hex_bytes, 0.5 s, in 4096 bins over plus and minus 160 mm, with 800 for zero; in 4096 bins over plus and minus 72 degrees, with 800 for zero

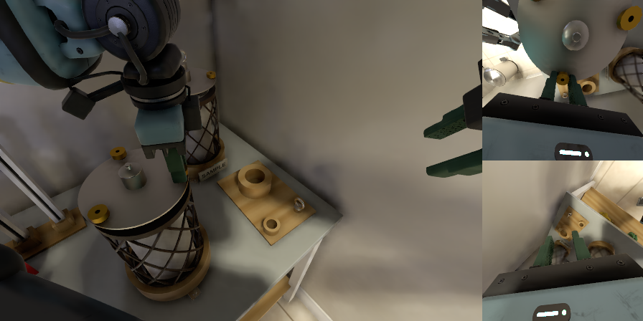R 225 175 198, 0 87 49, -15 49 -86, 36. L -97 262 255, 0 100 0, -17 0 98, 23. Base. Head 18 44. Camera 1352, 0 70 72, 100 0 0

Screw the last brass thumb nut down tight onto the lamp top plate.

800800800800800800AC47F47FF8027F4806EA3E08800800800800800
